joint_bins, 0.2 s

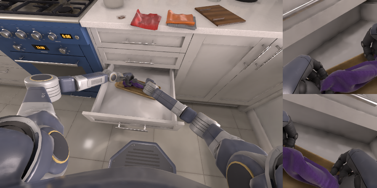R joints 7 39 -67 65 -1 -56 84, 585 30 36, 13 27 -95, 96 -26 6, 6, tips 17 32 106, 18 62 108, 6 44 67, -10 42 60, -21 40 54. L joints 36 69 -113 61 91 -17 14, 611 129 43, -3 -31 -95, -96 27 -5, 0, tips 17 -40 106, 19 -55 107, 7 -45 63, -10 -43 56, -22 -42 51. Torso joints 332. Base. Head 6 57. Camera 103 8 703, 54 5 -84, 10 -100 0

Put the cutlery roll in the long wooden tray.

127 127 129 124 131 130 128 0 128 128 128 128 128 128 128 128 128 128 128 128 128 128 128 127 125 129 124 130 126 124 0 128 128 128 128 128 128 128 128 128 128 128 128 128 128 128 128 128 128 128 128 128
